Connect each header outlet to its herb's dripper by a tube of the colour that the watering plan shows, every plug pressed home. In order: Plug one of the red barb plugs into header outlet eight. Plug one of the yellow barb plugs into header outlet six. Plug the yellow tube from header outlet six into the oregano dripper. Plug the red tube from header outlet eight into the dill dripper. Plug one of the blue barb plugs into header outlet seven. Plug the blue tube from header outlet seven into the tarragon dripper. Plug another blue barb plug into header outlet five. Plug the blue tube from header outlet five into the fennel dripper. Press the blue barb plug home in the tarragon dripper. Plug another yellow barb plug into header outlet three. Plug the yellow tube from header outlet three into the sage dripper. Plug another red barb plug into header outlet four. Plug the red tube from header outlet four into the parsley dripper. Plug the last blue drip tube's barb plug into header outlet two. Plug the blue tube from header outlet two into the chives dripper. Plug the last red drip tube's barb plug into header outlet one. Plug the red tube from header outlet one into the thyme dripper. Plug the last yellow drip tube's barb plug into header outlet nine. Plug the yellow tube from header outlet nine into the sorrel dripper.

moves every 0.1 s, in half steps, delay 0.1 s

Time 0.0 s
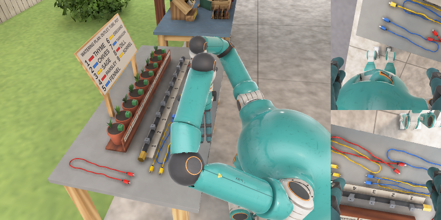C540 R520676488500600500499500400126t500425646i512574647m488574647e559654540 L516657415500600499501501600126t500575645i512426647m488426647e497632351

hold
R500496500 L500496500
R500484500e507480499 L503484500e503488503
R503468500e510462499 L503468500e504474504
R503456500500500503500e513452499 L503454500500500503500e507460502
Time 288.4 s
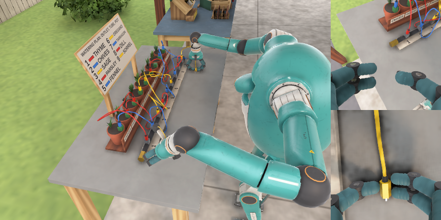C540 R531732623500600500599500488013t500483630i512513630m488514631e601684598 L475671397459577549577500564026t500522630i512479631m488479631e565635335

Rt500498500i500495501m500500499
Rt500503498i500498499m500497498
Rt500511493i500493495m500491494
Rt500514491i500492493m500489494
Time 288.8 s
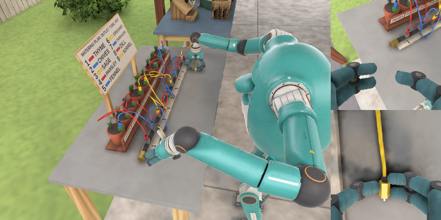C540 R531732623500600500599500488010t500484629i512510631m488512630e601684598 L475671397459577549577500564026t500522630i512479631m488479631e565635335

Rt500513493i500491495m500489495
Rt500511494
Rt500512494
Rt500513493i500490495m500488495
R500502500t500513492m500488494
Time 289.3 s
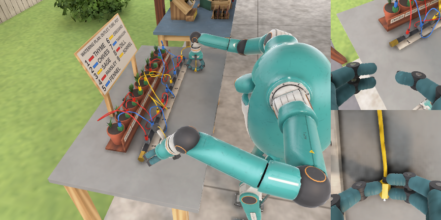C540 R531732623500600500599500488006t500486629i512509630m488510630e601684598 L475671397459577549577500564026t500522630i512479631m488479631e565635335

Rt500514491i500489494m500487494
Rt500515491
Ri500488493m500486493
hold
Rt500516489m500485492
hold
Rt500517489i500487492
hold
Rt500518488i500486491m500484491
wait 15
R499482499500498503500
R494460497501492507500
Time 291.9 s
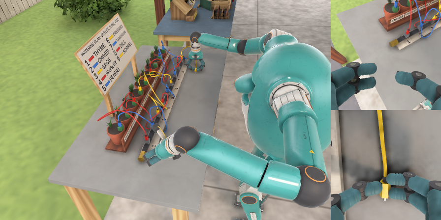C540 R531730623499600500599501489006t500487629i512509630m488511630e601684598 L475671397459577549577500564026t500522630i512479631m488479631e565635335

R485432495504480518500
R475416491505468531500
R466402488510456543500
R458400485516446551500
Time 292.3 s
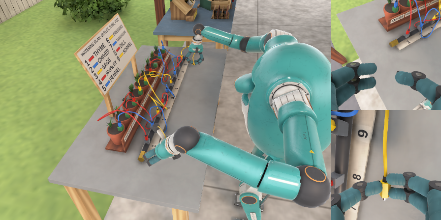C540 R525713621477597502597522512006t500487629i512509630m488511630e607681601 L475671397459577549577500564026t500522630i512479631m488479631e565635335

R448406483526442556500
R440418480531444556500
R427436476538448557500
R416454473544452558500
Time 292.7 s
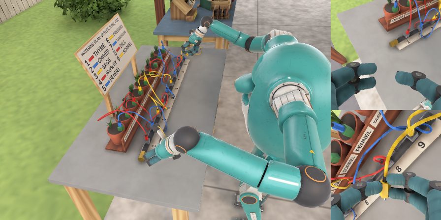C540 R511694617438578505566549556006t500487629i512509630m488511630e612684600 L475671397459577549577500564026t500522630i512479631m488479631e565635335

R407468470550456558500
R402474469554460556500
R400480468557468557500e480544467
R400484471559476557500
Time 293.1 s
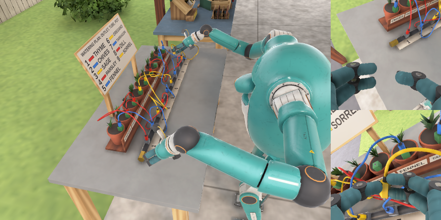C540 R489687610410543506525539589006t500487629i512509630m488511630e609693594 L475671397459577549577500564026t500522630i512479631m488479631e565635335

R406496474558482552500
R413510481551488545500
R425528488540494533500
R442540494529498525500
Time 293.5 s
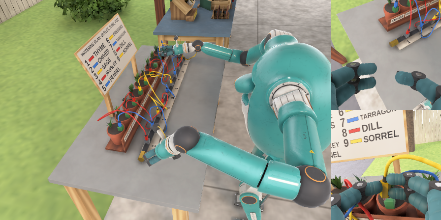C540 R470687606401508506507508599006t500487629i512509630m488511630e601697589 L475671397459577549577500564026t500522630i512479631m488479631e565635335

R463536499518500516500
R483526502508500509500
R493514501
hold
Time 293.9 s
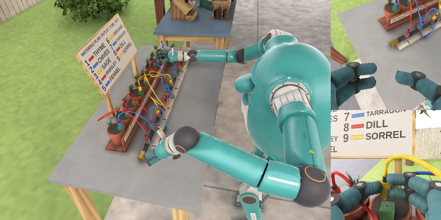C540 R465693606400499506506500600006t500487629i512509630m488511630e598694591 L475671397459577549577500564026t500522630i512479631m488479631e565635335

hold
hold
R500504500504500499500
R499508501509500497500
R499510501510500496500
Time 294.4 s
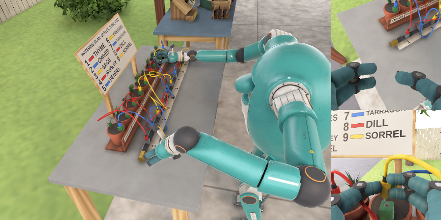C540 R465693606400500506506498600006t500487630i512509630m488511630e598693591 L475671397459577549577500564026t500522630i512479631m488479631e565635335

R499508501509500497500
R499512501506500497500
R499516501
R499520499500500500500
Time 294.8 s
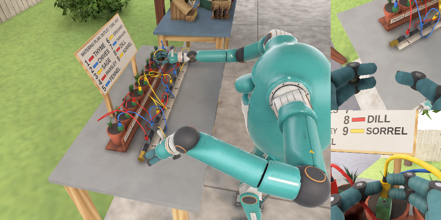C540 R465696606400502506506493600006t500487630i512509630m488511630e597692592 L475671397459577549577500564026t500522630i512479631m488479631e565635335

R500524500
R500530500
R500536500
R500536500
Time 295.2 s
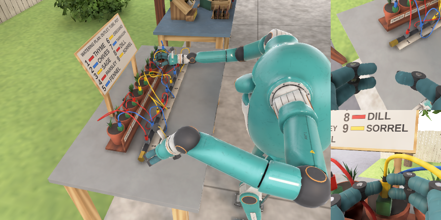C540 R465698606400500506506493600006t500487630i512509630m488510631e597691593 L476671397459577550577500564026t500522630i512479631m488479631e565635335

hold
R500520500
R500510500
hold
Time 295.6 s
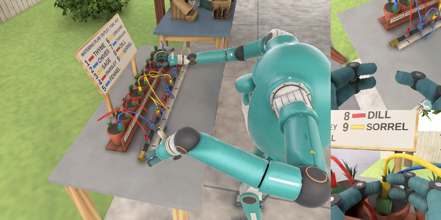C540 R465698606400500506506493600006t500487630i512509630m488510631e597691592 L476671397459577549577500564026t500522630i512479631m488479631e565635335

R500508500
hold
hold
R499502501500500500500
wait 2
